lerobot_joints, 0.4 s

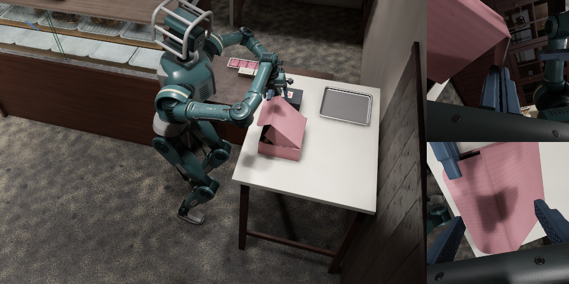R joints 100 8 -79 91 -92 100 -5, 446 39 1076, 22 1 -98, 97 -5 22, 90. L joints 53 62 -74 105 -10 49 -45, 412 101 991, -1 -100 0, -49 0 87, 1. Torso joints 378. Base. Camera 590 -1287 2300, -21 61 -76, 96 29 -4
{"right_j1.pos": 100.2, "right_j2.pos": 7.8, "right_j3.pos": -78.9, "right_j4.pos": 90.5, "right_j5.pos": -92.3, "right_j6.pos": 100.4, "right_j7.pos": -4.7, "right_grip.pos": 82, "left_j1.pos": 53.2, "left_j2.pos": 61.7, "left_j3.pos": -73.8, "left_j4.pos": 104.5, "left_j5.pos": -10.3, "left_j6.pos": 48.8, "left_j7.pos": -45.1, "left_grip.pos": 1, "t1.pos": 378.0, "forward.pos": 0.0, "left.pos": 0.0, "turn_left.pos": 0.0}

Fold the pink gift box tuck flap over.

{"right_j1.pos": 100.8, "right_j2.pos": 4.3, "right_j3.pos": -79.3, "right_j4.pos": 86.9, "right_j5.pos": -92.2, "right_j6.pos": 100.6, "right_j7.pos": -7.5, "right_grip.pos": 82, "left_j1.pos": 56.2, "left_j2.pos": 63.6, "left_j3.pos": -75.8, "left_j4.pos": 107.5, "left_j5.pos": -8.7, "left_j6.pos": 47.3, "left_j7.pos": -32.2, "left_grip.pos": 34, "t1.pos": 377.9, "forward.pos": 0.0, "left.pos": -0.1, "turn_left.pos": 0.0}
